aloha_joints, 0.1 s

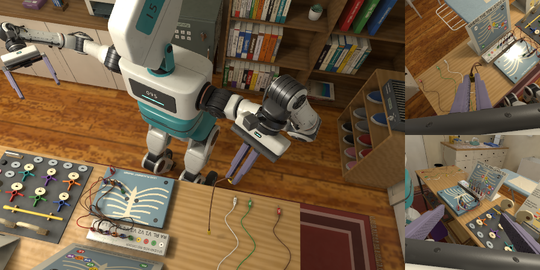R joints 138 115 -100 98 -42 100 -55, 309 -431 353, 42 79 -44, 88 -47 0, 128. L joints 165 74 -104 94 -66 115 12, 352 414 511, 48 -14 -86, -28 -96 0, 11. Torso joints 319. Base. Camera 639 459 1145, -48 -24 -84, -47 88 2
[2.873, 1.286, -1.816, 1.640, -1.157, 2.008, 0.215, 0.08, 2.412, 2.008, -1.750, 1.708, -0.739, 1.739, -0.955, 1.00, 0.319, 0.000, 0.000, 0.000]

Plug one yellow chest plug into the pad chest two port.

[2.873, 1.286, -1.817, 1.640, -1.157, 2.008, 0.215, 0.00, 2.412, 2.008, -1.749, 1.708, -0.739, 1.739, -0.955, 1.00, 0.319, 0.000, 0.000, 0.000]
